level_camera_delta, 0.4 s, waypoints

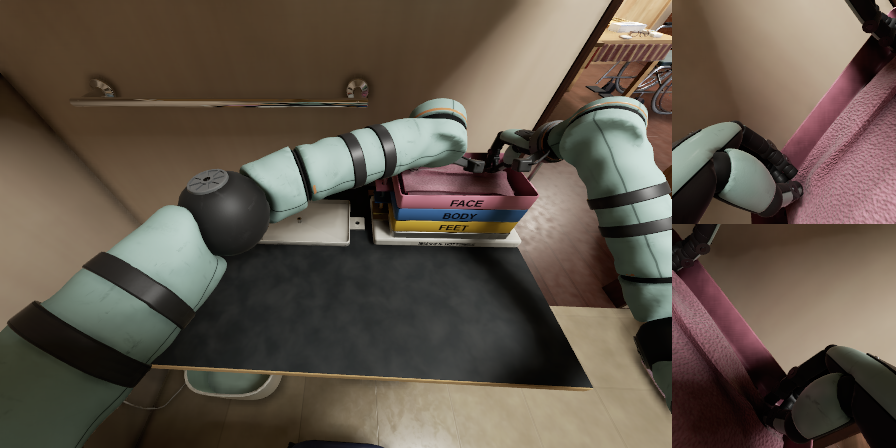R 335 322 448, 1 97 25, -11 -25 96, 1, tips 13 30 104, 20 44 106, 4 43 104. L 163 321 451, 1 97 26, -17 26 -95, 4, tips 13 -34 103, 17 -50 105, 3 -52 104. Base. Head 3 32. Camera 471, -1 75 66, 100 2 0

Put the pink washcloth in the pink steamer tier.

R500500495500500500525t499489500i498513499m499513501 L500501496500500500526t500519501i501491500m500494502 B500500500 E500499
